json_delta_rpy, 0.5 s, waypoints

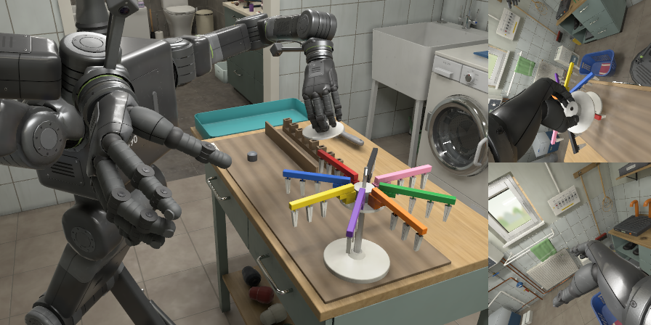R 420 -376 507, 91 4 -42, 8 -99 8, 96, tips 15 -12 123, 21 106 124, 4 106 125, -13 107 122, -28 104 102. L 365 267 301, 28 4 -96, -11 99 1, 25, tips 15 -25 125, 21 -66 126, 4 -64 125, -13 -58 122, -28 -61 109. Base. Camera 617 -690 724, -38 80 -47, 91 41 -3

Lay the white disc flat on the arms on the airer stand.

{"right": {"position": {"x": 1.8, "y": -1.0, "z": -0.9}, "rotation": {"roll": 0.1, "pitch": 0.1, "yaw": 0.0}}, "left": {"position": {"x": 114.7, "y": -83.7, "z": 21.2}, "rotation": {"roll": -2.9, "pitch": 9.0, "yaw": -14.9}, "grip": 0.10, "thumb": {"thumb_x": 0.4, "thumb_y": -12.3, "thumb_z": -2.2}, "index": {"index_x": -0.5, "index_y": 9.1, "index_z": -2.3}, "middle": {"middle_x": 0.2, "middle_y": 3.5, "middle_z": -1.5}, "ring": {"ring_x": 0.0, "ring_y": -0.1, "ring_z": 0.0}}}
